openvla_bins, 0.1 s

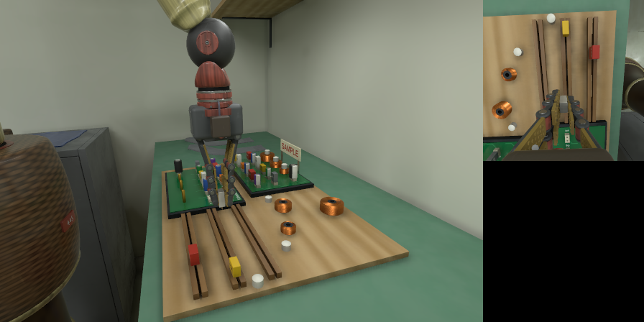R -42 67 529, 3 95 31, -96 12 -26, 12. Camera 325, -4 -95 -31

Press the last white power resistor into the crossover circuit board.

128 121 145 128 128 128 0
